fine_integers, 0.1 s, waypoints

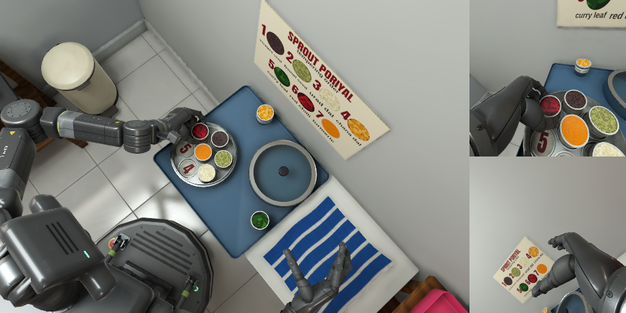R 375 -399 300, 82 56 13, 53 -82 23, 96, tips 15 -12 123, 21 106 124, 4 106 125, -13 107 122, -28 104 102. L 556 9 62, 9 -53 -84, -98 -17 0, 35, tips 15 -13 124, 15 -81 125, 7 -45 63, -10 -42 56, -22 -41 51. Camera 322 -226 1064, 21 10 -97, 46 -89 1
37487,-39890,29969,-17395,-7783,-21395,9600,1493,-1201,12307,2112,10563,12425,394,10631,12533,-1256,10666,12163,-2815,10435,10224,55581,926,6209,20750,-17409,6052,3467,1501,-1348,12436,1488,-8118,12535,651,-4512,6311,-988,-4170,5623,-2208,-4145,5078

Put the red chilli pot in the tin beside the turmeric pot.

37469,-39930,29957,-17388,-7793,-21403,9600,1492,-1200,12307,2112,10562,12425,393,10631,12533,-1256,10666,12164,-2815,10434,10224,56189,300,8285,20707,-17407,6159,3982,1503,-928,12438,1487,-8452,12534,651,-4352,6926,-988,-4019,6080,-2210,-4036,5335
